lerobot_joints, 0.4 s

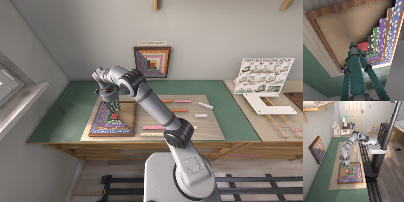R joints -19 -36 48 67 -22 77 93, 475 428 870, -1 -1 -100, -86 -50 1, 26. Torso joints 690. Base. Head 0 50. Camera 16 170 1519, 64 0 -77, 0 -100 0
{"j1.pos": -18.6, "j2.pos": -36.1, "j3.pos": 48.4, "j4.pos": 66.6, "j5.pos": -21.7, "j6.pos": 77.2, "j7.pos": 92.8, "grip.pos": 20, "t1.pos": 690.5, "forward.pos": 0.0, "left.pos": 0.0, "turn_left.pos": 0.0, "pan.pos": 0.0, "tilt.pos": 50.5}

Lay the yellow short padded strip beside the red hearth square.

{"j1.pos": -18.8, "j2.pos": -35.9, "j3.pos": 48.8, "j4.pos": 66.1, "j5.pos": -21.3, "j6.pos": 77.1, "j7.pos": 92.0, "grip.pos": 14, "t1.pos": 690.5, "forward.pos": 0.0, "left.pos": 0.0, "turn_left.pos": 0.0, "pan.pos": 0.0, "tilt.pos": 50.5}
